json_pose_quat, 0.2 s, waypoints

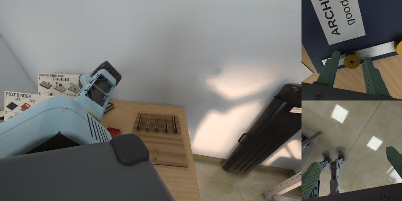R 471 -372 308, 0 0 -100, 0 -100 0, 110. L 155 799 58, 0 0 -100, 100 -8 0, 38. Base. Head 56 33. Camera 162 74 536, 47 70 -54, 83 -56 0
{"right": {"position": [0.471, -0.372, 0.308], "rotation": [0.000, 1.000, 0.000, 0.000], "gripper": 0.110}, "left": {"position": [0.155, 0.799, 0.058], "rotation": [0.001, -0.735, -0.678, 0.001], "gripper": 0.038}, "base": [0.000, 0.000, 0.000], "head": [0.977, 0.571]}

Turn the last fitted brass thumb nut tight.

{"left": {"position": [0.154, 0.800, 0.058], "rotation": [0.001, -0.735, -0.678, 0.002], "gripper": 0.001}}
